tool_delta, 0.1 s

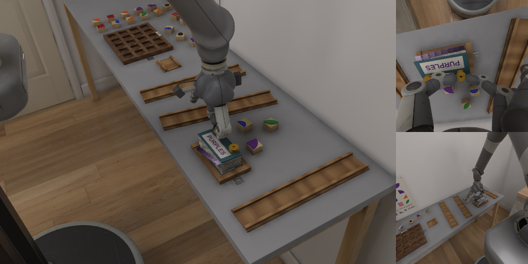R 5 649 761, 0 100 0, -25 0 97, 16, tips 0 -22 159, 30 124 157, 0 17 161, -30 123 158. Camera 723, -4 66 75, 100 7 0

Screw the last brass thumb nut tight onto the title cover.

R499500501500500553485t500516490i500500500m500477486r500499500
